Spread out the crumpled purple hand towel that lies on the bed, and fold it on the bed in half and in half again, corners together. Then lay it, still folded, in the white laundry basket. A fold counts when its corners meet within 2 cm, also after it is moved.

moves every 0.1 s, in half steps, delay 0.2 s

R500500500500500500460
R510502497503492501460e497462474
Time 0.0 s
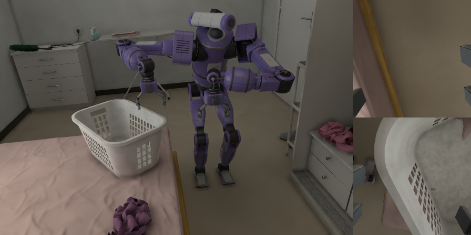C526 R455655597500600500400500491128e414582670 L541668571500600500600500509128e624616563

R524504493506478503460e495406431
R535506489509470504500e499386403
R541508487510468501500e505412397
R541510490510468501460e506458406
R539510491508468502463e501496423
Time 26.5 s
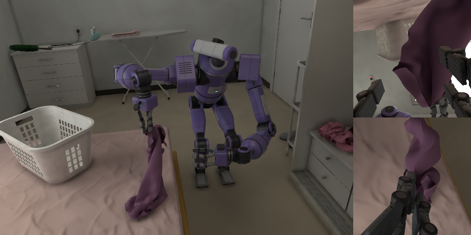C526 R457653533500600500582500443004e419605607 L512702541401500512488500401085e622704602

R510480501 L473472502525526506500
R510480501 L473472502525526506500
R510480501 L473472502523526507500
R510482501 L473474502523526507500
R510480501 L473472502525528506500
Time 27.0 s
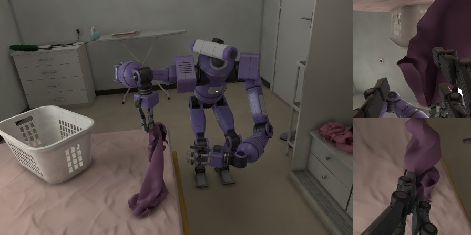C526 R459648533500600500582500443004e419604605 L506695541406490532467517407053e611700590

R510480501 L473472502525528506500e448470454
R510480501 L473472502523526507500
R510480501 L475472501523526507500
R510480501 L475472501523526507500
R510480501 L473472502525526506500
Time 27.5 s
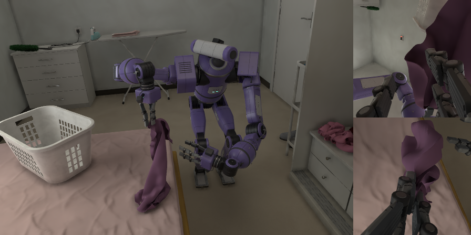C526 R462643533500600500582500443004e421602604 L499688542418474550443533425051e596692578

R509480499 L473472502525526506500
R509482499 L475474501522526506500
R505490501 L485484502512516505500
R503496501
L502500499
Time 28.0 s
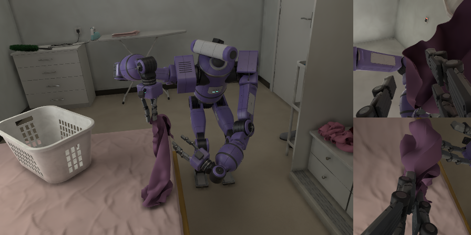C526 R465638533500600500582500443004e422600602 L492681542434457561425543449051e577680571

hold
hold
hold
R500500500
hold
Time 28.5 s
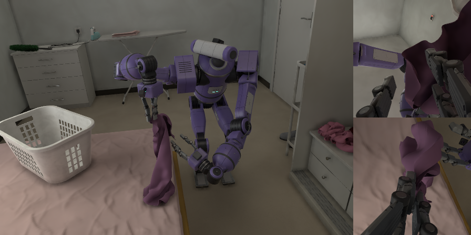C526 R465638534500600500582500443004e422600602 L492680542434456561425542450051e577681571

hold
hold
hold
hold
hold
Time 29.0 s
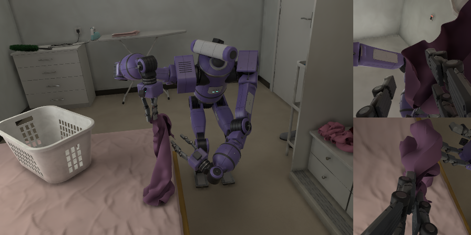C526 R465638534500600500582500443004e422600602 L492680542434456561425543450051e577681571

hold
L487492510
L476482519
L470478524
L472478523
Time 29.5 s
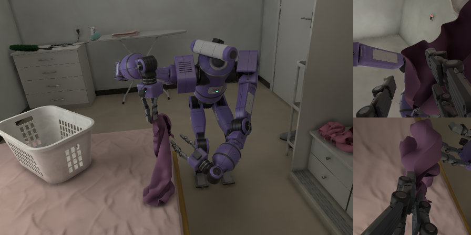C526 R465638534500600500582500443004e422600602 L490679543434456561425542450051e577682572

L473478521
L473480521
L472480523
L474480522e500506507
L485488514
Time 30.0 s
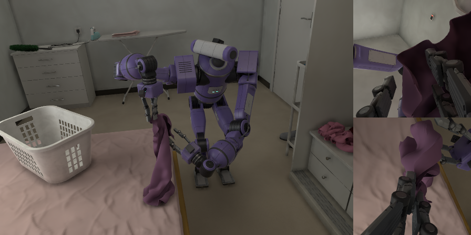C526 R465638534500600500582500443004e422600602 L483673549434456561425543450051e576685576

L497496502
hold
L500500500500500500460
L500500500500500500460
L500500500500500500460
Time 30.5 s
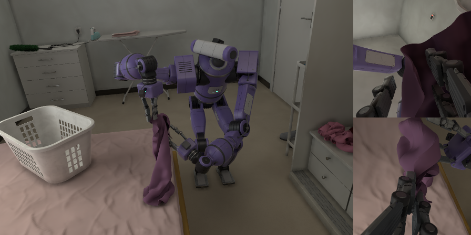C526 R465638534500600500582500443004e422600602 L480671552434456561425542450051e576686576

hold
hold
L500500500500500500460
L500500500500500500468
hold
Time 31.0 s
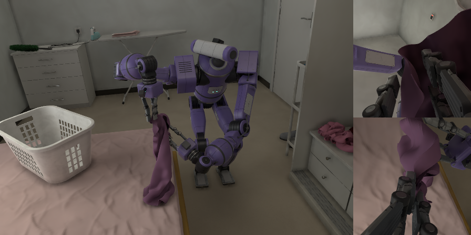C526 R465638534500600500582500443004e422600602 L480671552434456561425542449023e576686576

hold
hold
hold
hold
hold
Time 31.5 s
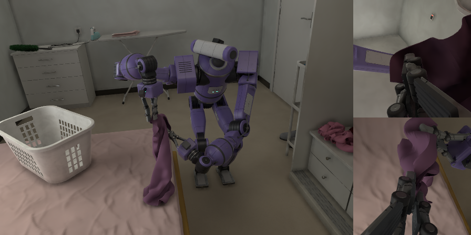C526 R465638534500600500582500443004e422600602 L480671552434456561425542449000e576686576

hold
hold
hold
hold
hold
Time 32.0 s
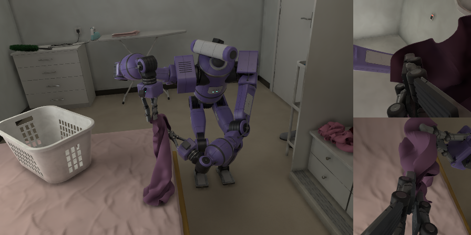C526 R465638534500600500582500443004e422600602 L480671552434456561425542449000e576686576

hold
hold
hold
hold
hold
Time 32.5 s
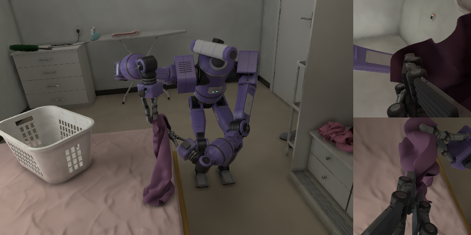C526 R465638534500600500582500443004e422600602 L480671552434456561425542449000e576686576

hold
hold
hold
hold
hold
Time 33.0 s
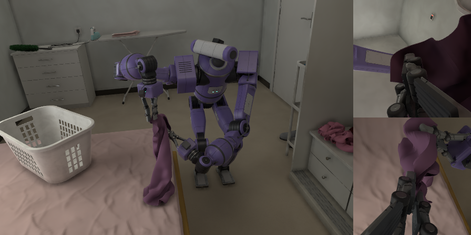C526 R465638534500600500582500443004e422600602 L480671552434456561425542449000e576686576

hold
hold
hold
hold
hold
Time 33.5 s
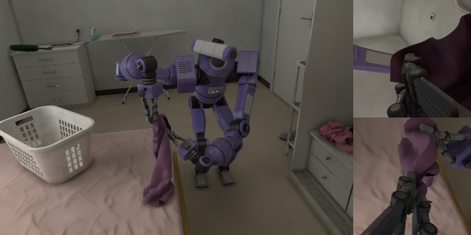C526 R465638534500600500582500443004e422600602 L480671552434456561425542449000e576686576

hold
hold
hold
hold
hold
hold
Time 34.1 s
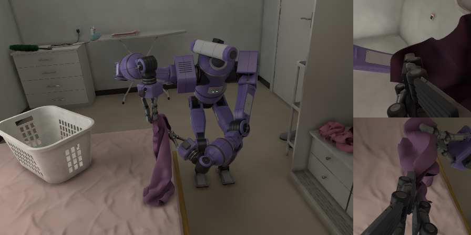C526 R465638534500600500582500443004e422600602 L480671552434456561425542449000e576686576

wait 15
R491500496499512498500 L501492495489492493500
R482502492496522498500 L502482487478486485500
R479502492496526498500 L503478482471482482500
R476502491497526499500 L503478482469482483500
R476502491497526499500 L505480481470482485500
R479502492495528499500 L503478482472482484500
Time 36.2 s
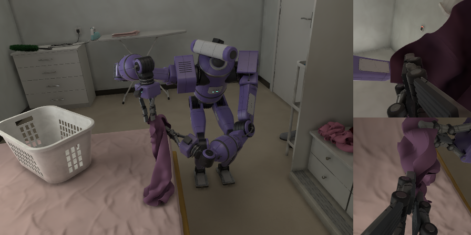C526 R461638532501600498572498431004e421602604 L480667549424474560435540435000e586685573

R479500492495528499500 L503478482472482484500
R479500492496526498500 L504478484471484482500e546470471
R479502492496526498500 L503480482471484482500e545466469
R479504492497528499500 L503478482472482484500e540464470
R480504493496528500500 L503480482472482484500
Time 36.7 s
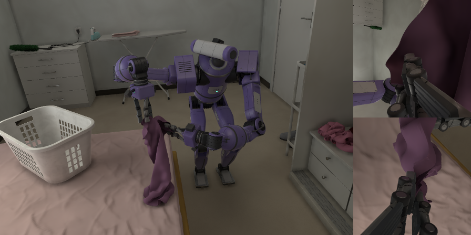C526 R455638530502600494552494415004e419604606 L481661544413503550453528416000e598679565

R484504493495526499500 L505476481472484484500
R485504495496526498500 L503476482472484484500
R485506495495526496500e497500511 L502476480474484483500
R487506494489528493500e491510524 L502476480482488481500
R490506494483528487500e486528531 L502476483491492480500
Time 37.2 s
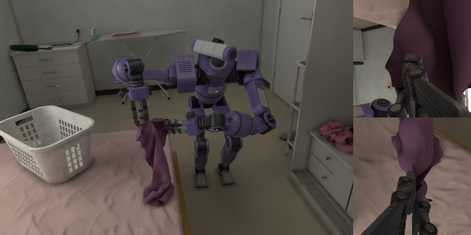C526 R450640528502599490529490405003e418606608 L482655539409528531471510405000e607667558

R491506493481528483500 L502476483492494479500
R491508493481528483500 L501476481492494479500
R494508494481530483500 L501474481494494478500
R495508496481530483500 L502474483494494478500
R495510496481528483500 L502472483492494479500
